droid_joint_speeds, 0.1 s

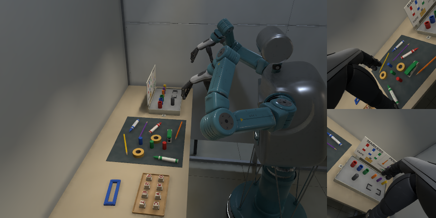R joints 111 42 -50 116 76 -115 62, 504 -201 317, 0 0 -100, 100 0 0, 96, tips 15 -12 123, 21 106 124, 4 106 125. L joints 112 49 -49 131 85 -115 73, 443 207 294, 0 0 -100, -100 0 0, 96, tips 15 12 123, 21 -106 124, 4 -106 125. Torso joints 161. Base. Camera 281 1134 776, 28 -82 -50, -95 -32 -1

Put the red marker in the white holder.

[0.12, -0.04, 0.03, -0.08, 0.04, -0.06, -0.03, 0.00, 0.000, 0.000, 0.000, 0.000, 0.000, 0.000, 0.000, 0.000, 0.000, 0.20, -0.03, -0.82, -0.21, -0.41, 0.63, -0.13, 0.00, 0.000, -0.040, 0.010, 0.000, 0.050, 0.010, 0.000, 0.050, 0.000, -0.038, 0.000, 0.000, 0.00]
